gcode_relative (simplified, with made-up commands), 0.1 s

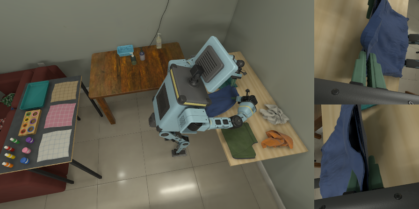R 555 76 896, -26 67 -69, 93 0 -36, 7. L 575 193 947, -30 -57 -77, -93 -1 37, 5. Base. Camera -245 -742 2207, 5 55 -83, 99 -14 -4

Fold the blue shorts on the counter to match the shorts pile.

T1 G91 G1 X0.0 Y0.0 Z0.0 A0.0 B0.0 C0.0 S6.4
T2 G91 G1 X0.0 Y0.0 Z0.0 A0.0 B0.0 C0.0 S0.0
M100 (base) 25.3 -0.1 0.0
